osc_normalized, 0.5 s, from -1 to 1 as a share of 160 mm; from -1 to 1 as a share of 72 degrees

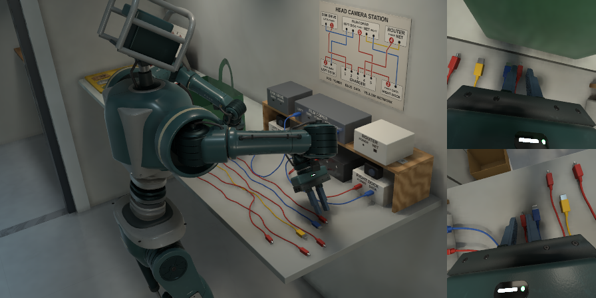R 429 -265 43, 1 -56 -83, -100 -1 0, 20. L 422 332 46, -1 57 -82, 100 1 0, 20. Base. Camera -390 -1240 933, 40 79 -46, 86 -49 -9

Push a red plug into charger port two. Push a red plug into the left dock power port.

[-0.011, 0.003, -0.150, -0.010, 0.002, -0.007, 0.64, -0.002, 0.004, -0.175, 0.009, -0.003, 0.002, 0.64, 0.000, 0.000, 0.000]
